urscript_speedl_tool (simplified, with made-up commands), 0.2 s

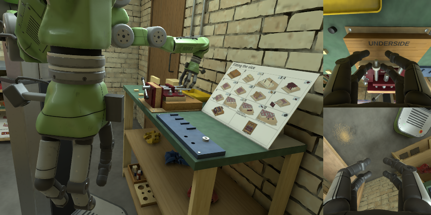R -94 191 227, 0 100 0, 7 0 100, 27, tips 18 -22 147, 18 22 147, -18 22 147, -18 -22 147. L 153 206 1135, -29 95 -11, 34 0 -94, 34, tips 18 25 147, 18 -25 147, -18 -19 149, -18 15 147. Base. Camera 1153, 2 29 96, 100 -8 0

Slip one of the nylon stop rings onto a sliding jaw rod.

right: speedl(in_tool([0.000, 0.000, 0.000, 0.00, 0.00, 0.00]), a=5)
right: rq_move(200)
right: set_thumb([0.000, 0.000, 0.000])
right: set_index([0.000, 0.000, 0.000])
right: set_middle([0.000, 0.000, 0.000])
right: set_ring([0.000, 0.000, 0.000])
left: speedl(in_tool([0.000, 0.000, 0.000, 0.00, 0.00, 0.00]), a=5)
left: rq_move(178)
left: set_thumb([0.000, 0.010, -0.001])
left: set_index([0.000, -0.011, -0.002])
left: set_middle([0.000, -0.006, 0.001])
left: set_ring([0.000, 0.008, 0.000])
set_base([0.000, 0.000, 0.00])
